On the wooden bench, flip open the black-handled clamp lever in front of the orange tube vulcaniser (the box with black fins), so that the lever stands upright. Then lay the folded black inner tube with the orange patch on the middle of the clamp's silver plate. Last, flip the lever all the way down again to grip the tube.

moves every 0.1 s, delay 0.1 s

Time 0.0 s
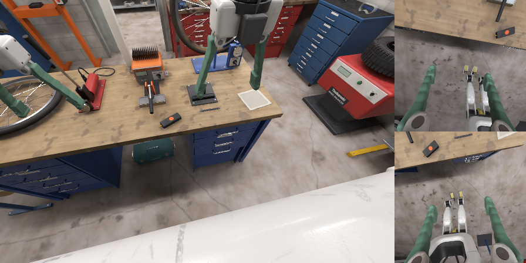C556 R519559320500600500598500522124e590460299 L404573316500600500598500522124e367480254

hold
R500502500 L500502500e498505502
R500507500e501509506 L500507500e494516506
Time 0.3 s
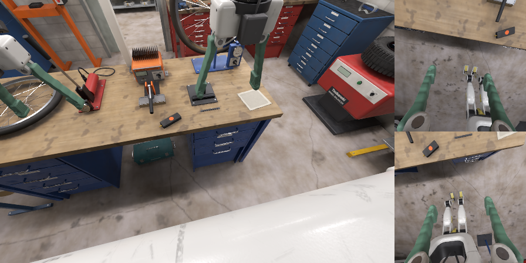C556 R519559320500600500598500522124e590460299 L404573316500600500598500522124e367480254

R500512501499500500500e502517511 L500513500499500500500e490527509
R500516502e502524515 L499517501e489533510
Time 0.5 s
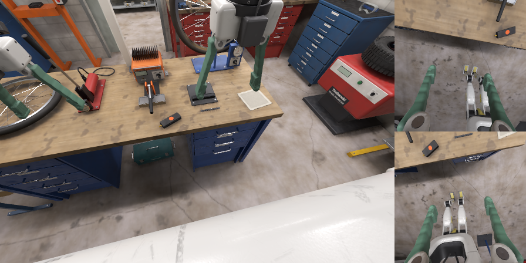C556 R519559319500600500598500522124e590460300 L404574315500600500598500522124e366482255

R499519501e503529516 L500520501e490533509
R500523500e502532517 L500523500e493529506
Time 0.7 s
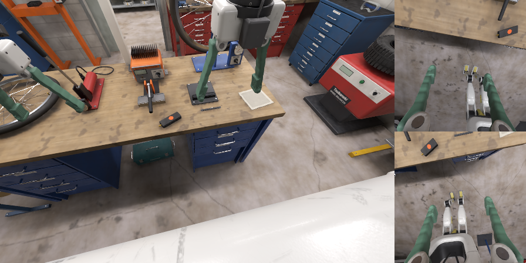C556 R520559317500600499598500522124e592461301 L404574313500600499598500522124e364485255

R501525499e501533517 L500525499e495525504
R500521499e501529513 L501521500500500500500e497521503
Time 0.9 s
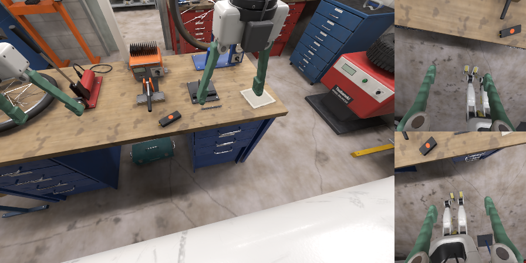C556 R520560315500600499598500522124e593463302 L405574311500600499598500522124e363486254

R500519500e501527510 L501519500e498520502
R500520500e501528510 L500519500e498520502
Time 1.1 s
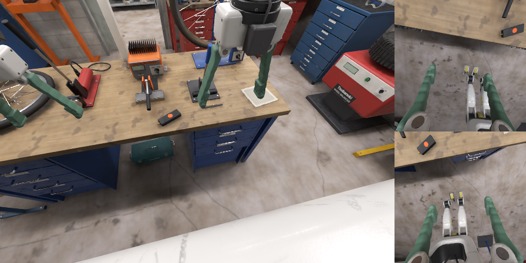C556 R521560313500600499598500522124e593466304 L405574309500600499598500522124e362488253

R500520500e500527510 L499519500e498520501
R500519500e499526509 L500519500e498520501
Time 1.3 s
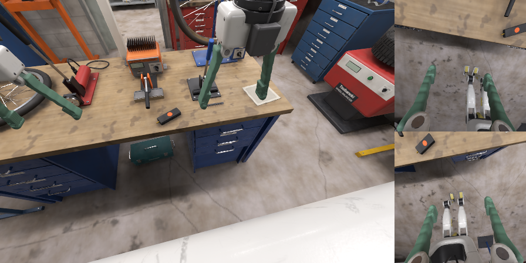C556 R521559311500600499598500522124e594466304 L406573307500600499598500522124e362486251

R500520500e499526509 L500520500e498521501
R500520499e499526509 L500520500e498521501
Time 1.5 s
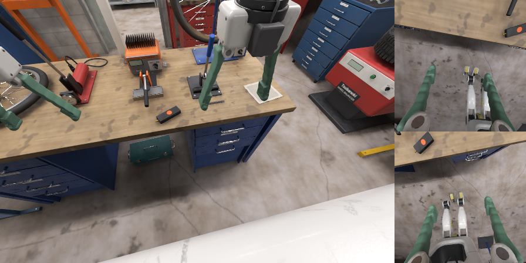C556 R521558310500600500598500522124e595468305 L406573306500600499598500522124e362486250

R500518500e499525508 L500518500e498519501
R500519500e499525508 L500519500e498519501
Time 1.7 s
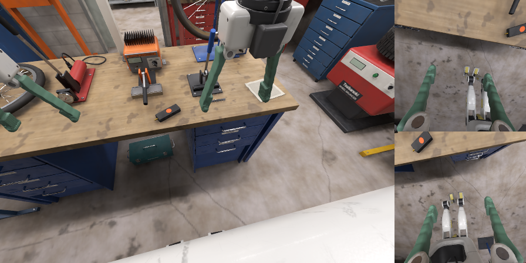C556 R522558308500600500598500522124e595468305 L406572304500600499598500522124e362485249

R500520500e499525508 L500520500e498520501
R500521500e499526509 L500521500e498521501
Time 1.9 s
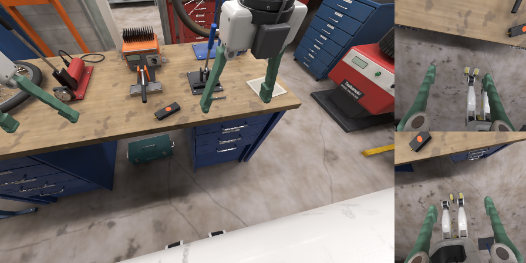C556 R522558307500600500598500522124e595469306 L407572303500600499598500522124e362485248

R500520500e499525508 L500519500e498520501
R500520500e499525508 L500520500e498520501
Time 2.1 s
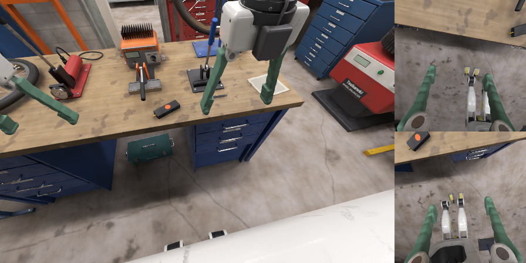C556 R522558306500600500598500522124e595470306 L407572302500600499598500522124e362485247

R500520500e499526509 L500521500e498521501
R500521500e498527509 L500521500e497521501
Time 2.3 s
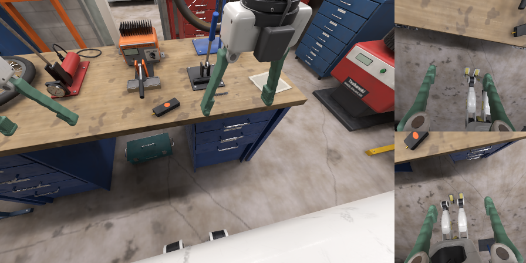C556 R522557305500600500598500522124e595471307 L407572301500600499598500522124e362485247

R500522500e498527510 L500521500e497521501
R500520500e498526509 L500520500e497520501
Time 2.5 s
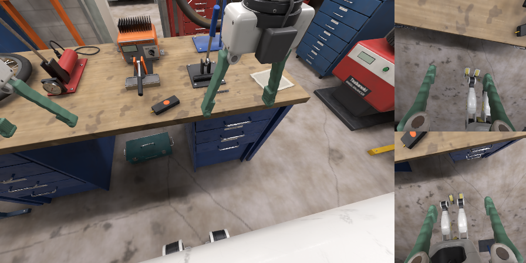C556 R523557304500600500598500522124e595472308 L407572300500600499598500522124e361485246

R500520500e498526509 L500520501e497521502
R500520500e498524508 L500519500e497520501
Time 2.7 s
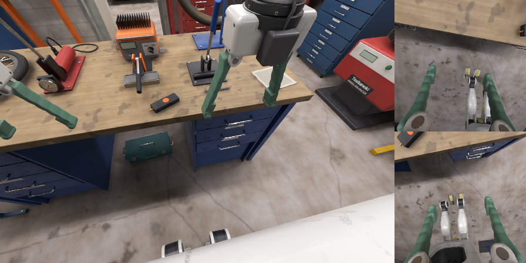C556 R523557303500600499598500522124e595473309 L407572299500600499598500522124e361485245

R500519500e499522506 L500519500e497519501
R500519500e499520504 L500519500501500500500e497519501
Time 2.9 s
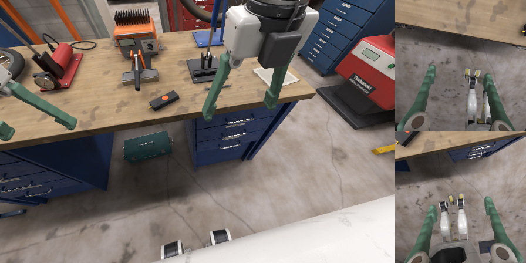C556 R523558302500600500598500522124e595476310 L408572298500600499598500522124e361486245

R500517500e499518503 L500517500e497519501
R500513500501500500500e500516501 L500514500e499517501
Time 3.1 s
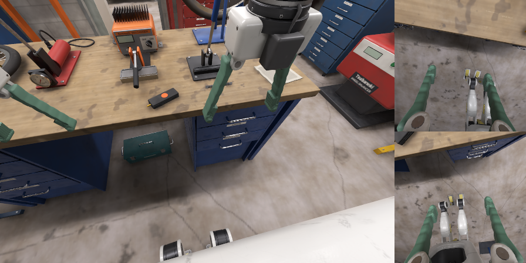C556 R523557301500600500598500522124e595475310 L408572297500600500598500522124e360485244

R500508499e500511500 L500510500e500512501
L500505500
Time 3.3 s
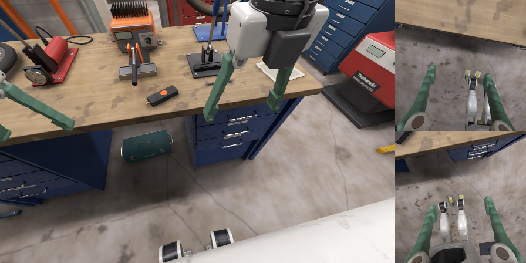C556 R524556300500600500598500522124e596474309 L408570296500600500598500522124e360484243

hold
hold
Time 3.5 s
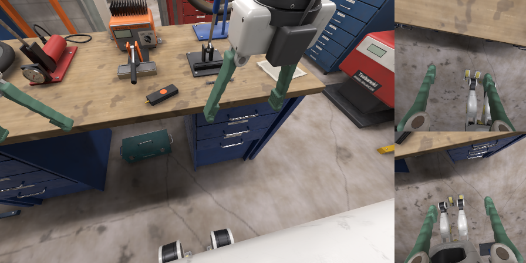C556 R524555299500600501598500522124e596474308 L408570296500600500598500522124e360485242

hold
hold
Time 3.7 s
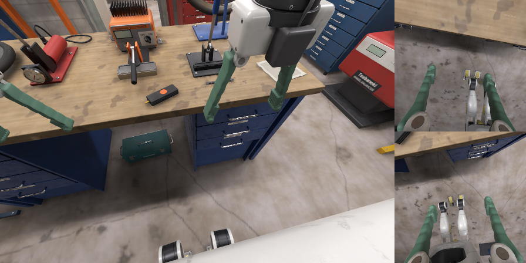C556 R524555299500600501598500522124e596474309 L408570296500600500598500522124e360485243

L504501508499500500460
L509500518500500500460
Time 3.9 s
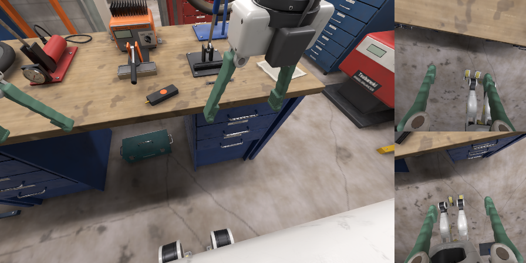C556 R524555299500600500598500522124e596474309 L408570296500600500598500522124e360485243

L516499531500500500460
L521499542e530492533
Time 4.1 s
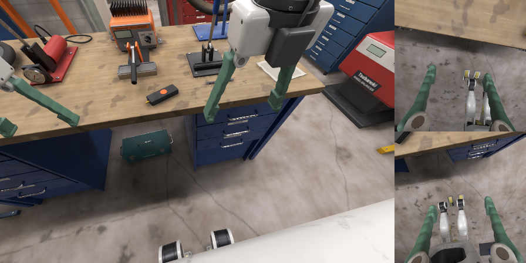C556 R524555299500600500598500522124e596474309 L410570299500600500598500522123e363485246

L524500547500500500460e538486533
L524499548501500500460e540487531
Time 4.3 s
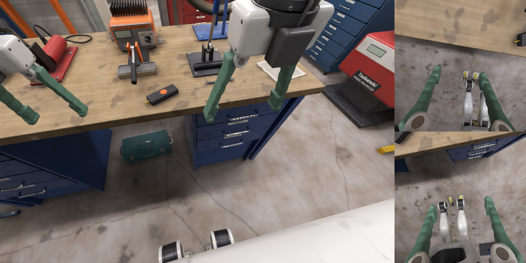C556 R524555299500600500598500522124e596474309 L416570311500600499598500522092e369483254

L524498549504500501467e536493528
L523499549507500501500e533498526
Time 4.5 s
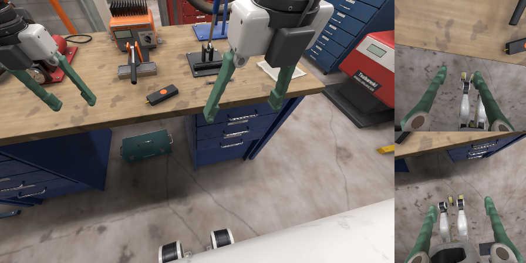C556 R524555299500600500598500522124e595474309 L421569321500600499598500522064e378480261

L523499549509500502500
L523498550510500502500
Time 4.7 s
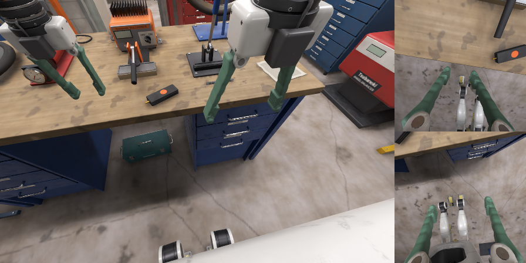C556 R524555299500600500598500522124e595474309 L424569329499600502597500522052e385479267

L524498550511500502500
L524499550511501502500
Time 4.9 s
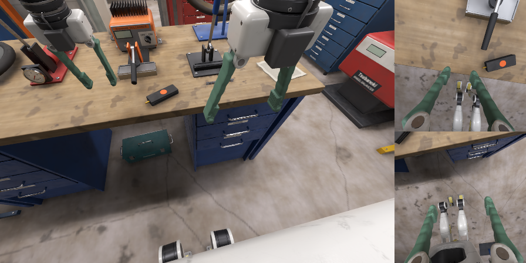C556 R524555299500600500598500522124e595475309 L430569342497599511597500522052e392480272

L522506548511501502500
L519515546511500502500
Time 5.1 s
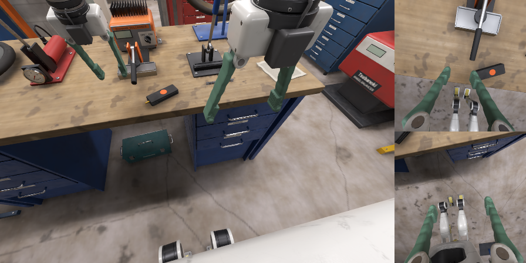C556 R524555299500600500598500522124e595475309 L434569350496599516598500522052e399481276

L514527537510500502500
L508535527509500502500
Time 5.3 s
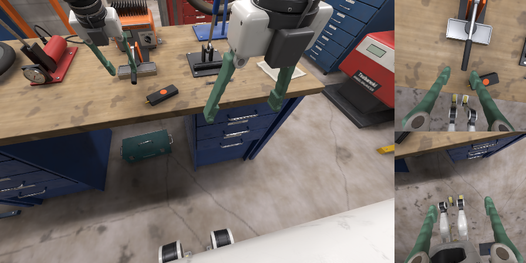C556 R524555299500600500598500522124e595475309 L439573362494597525598500522052e405485281

L502535516507500501500
L500528508505500500500
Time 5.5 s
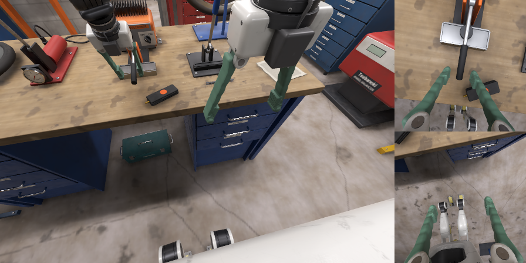C556 R524556299500600500598500522124e595475309 L440579366493596528598501522052e406490284

L499515503
hold
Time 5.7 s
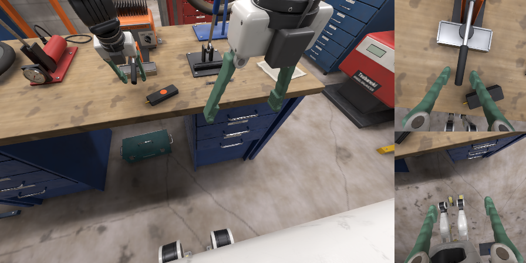C556 R524555299500600500598500522124e596475309 L441587368493595532598500522052e405494286

L500500500501500500500
L500500500501500500460
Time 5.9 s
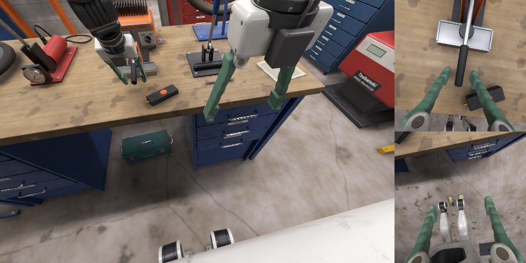C556 R524555299500600500598500522124e596475309 L441587368493594532598500522052e405495286

L500500500500500500460
L500500500500500500460
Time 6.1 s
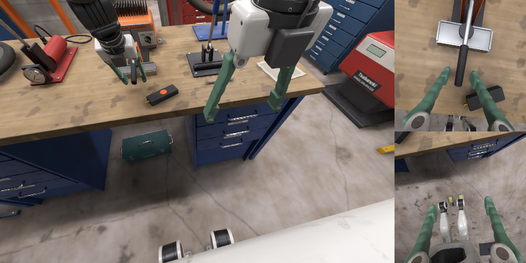C556 R524555299500600500598500522124e596475309 L440587368493594533598500522052e404495286

L500500500500500500460
L500500500500500500461
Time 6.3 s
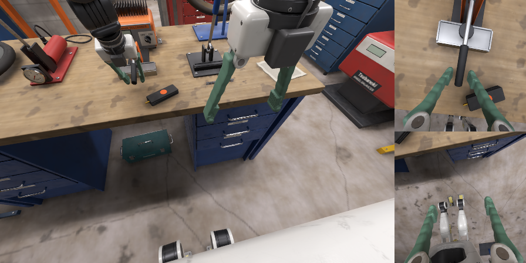C556 R524556299500600500598500522124e596475309 L441587368493594533598500522032e404495286

hold
hold
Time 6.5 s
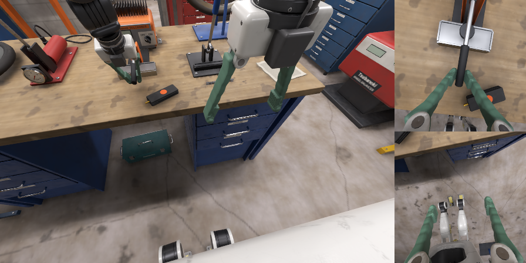C556 R524556299500600500598500522124e596475309 L440587368492594533598500522019e404495286

hold
hold
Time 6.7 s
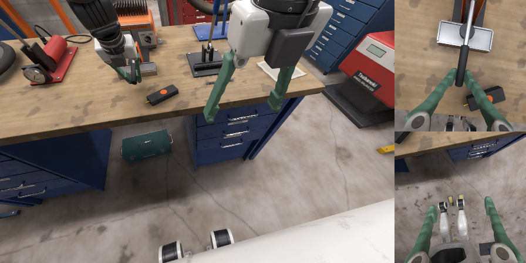C556 R524556299500600500598500522124e596475309 L440587368492594533598500522018e405495286

hold
L501494500501500500500
L501485499502500500500
L501470500504500501500
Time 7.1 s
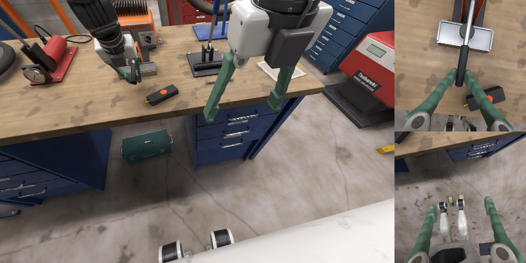C556 R524556299500600500598500522124e596475309 L440587368492594533598500522018e405494286

L500458502507500501500
L499453508508500501500
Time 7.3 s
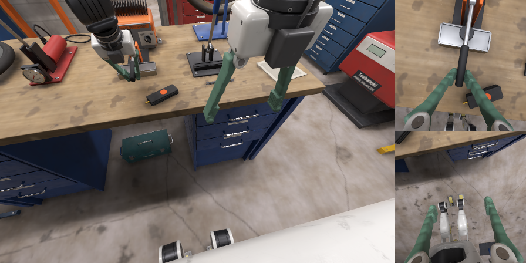C556 R524556299500600500598500522124e596474308 L440582367492594534598500522018e404492284

L498453513508500502500e504478489
L497452519508500502500e509480491
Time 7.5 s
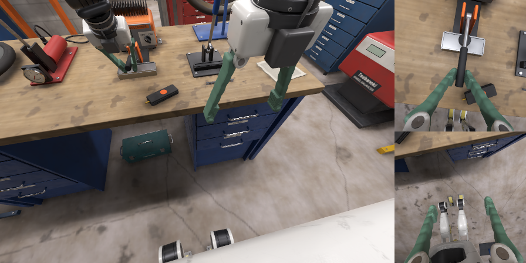C556 R524555299500600500598500522124e596475309 L440573369491592539598500522018e403488282

L495455525508500502500e509486494
L494460529508500501500e509496501
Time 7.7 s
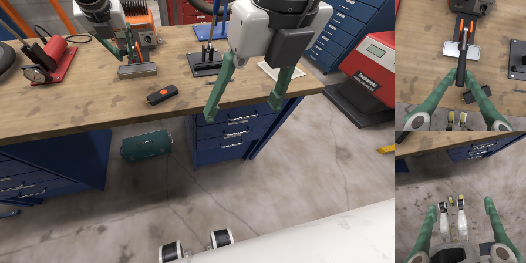C556 R524555299500600500598500522124e596474309 L439563372490590543598500522018e405483280

L493465533508500501500
L493471535508500502500
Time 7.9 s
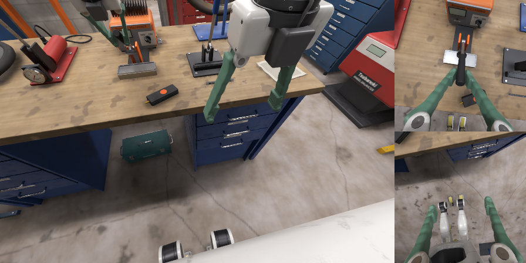C556 R524555299500600500598500522124e595474309 L438555378489587547598500522018e407482280

L493476536507500502500
L494483531506500501500
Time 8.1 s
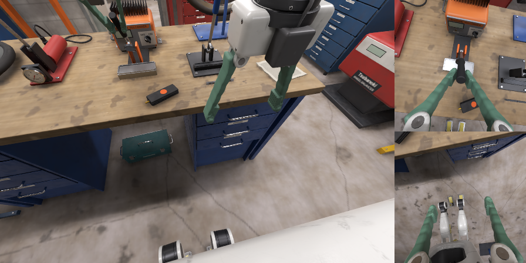C556 R524555299500600501598500522124e596474309 L437548384488585552598500522018e411482281

L495489525505500501500
L496493520
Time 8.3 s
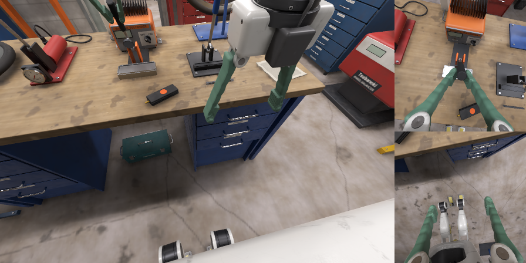C556 R524555299500600500598500522124e595474309 L435544391488583554598500522017e414483283

L497494519
L496494519
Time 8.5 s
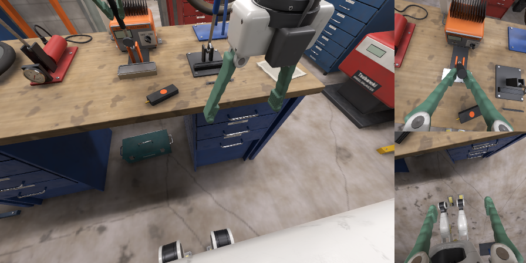C556 R524555299500600501598500522124e596475309 L435543393488583555598500522017e417484284

hold
hold
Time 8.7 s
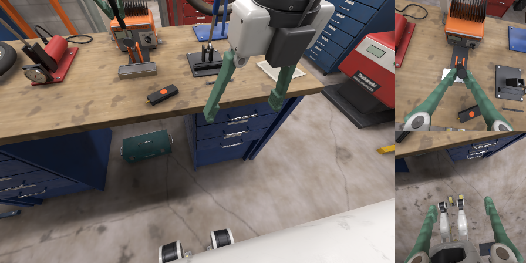C556 R524555299500600501598500522124e595475310 L435543394488583554598500522017e419485286

hold
L499498509
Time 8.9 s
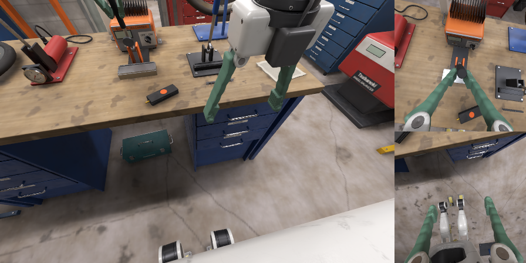C556 R524555299500600501598500522124e596475309 L434543395488583554598500522017e419485285

L500502504504500501540
L500502502503500500540
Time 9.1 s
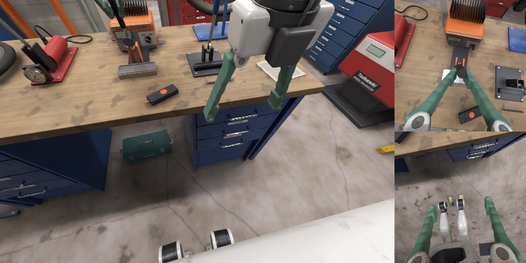C556 R524555299500600501598500522124e596475309 L434543395487583555598500522017e418484285

L500503502501500500540
L500502500500500500540
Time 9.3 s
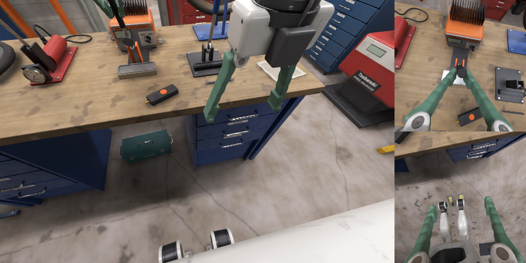C556 R524555299500600500598500522124e596474309 L434543394487581557598500522023e415484283

L500500499500500500535
hold
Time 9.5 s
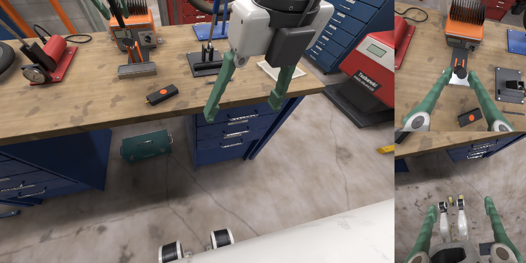C556 R524555299500600500598500522124e595474309 L434544394487581557598500522049e415484283

L500501500
hold
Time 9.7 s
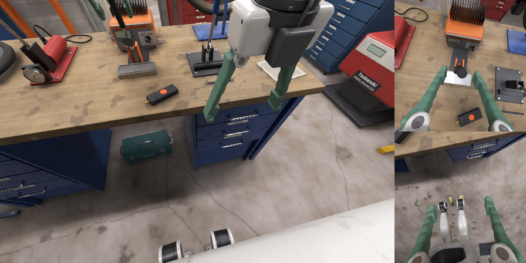C556 R524555299500600500598500522124e596474309 L434543394487581557597500522070e415484284

hold
L500500499
